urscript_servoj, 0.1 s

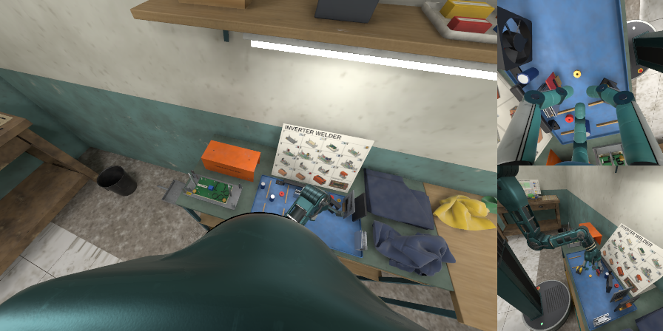R joints 30 2 112 -15 -77 -157, 382 -207 99, 0 1 -100, -57 82 1, 25, tips 0 -21 152, 18 10 152, -18 11 153. Torso joints 782. Base. Camera 98 13 843, 53 10 -84, 19 -98 0
servoj([0.5291, 0.0378, 1.9483, -0.2674, -1.3486, -2.7336])
rq_move(211)
set_thumb([0.000, -0.021, 0.152])
set_index([0.018, 0.010, 0.152])
set_middle([-0.018, 0.011, 0.153])
set_torso([0.782])
set_base([0.000, 0.000, 0.0000])

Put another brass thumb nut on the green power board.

servoj([0.5506, 0.0325, 1.8237, -0.2873, -1.2137, -2.7053])
rq_move(210)
set_middle([-0.019, 0.011, 0.153])
